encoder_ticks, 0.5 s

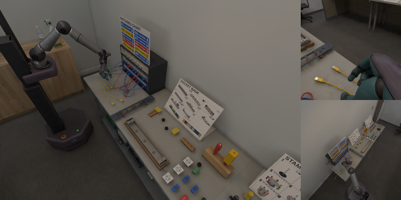R joints 27 53 9 84 114 -68 4, 513 -356 949, 29 -53 -80, -88 -48 0, 13, tips 15 27 124, 15 67 125, 6 43 74, -10 40 66, -22 39 59. Torso joints 733. Base. Camera 152 -1534 1842, 41 58 -70, 83 -55 2
2354,2651,2156,3004,3346,1273,2098,13,15,27,124,15,67,125,6,43,74,-10,40,66,-22,39,59,733,0,0,2048

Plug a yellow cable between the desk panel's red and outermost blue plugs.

2436,2805,2117,2852,3287,1368,2045,14,15,26,124,15,67,125,6,43,74,-10,40,66,-21,39,59,733,0,0,2048
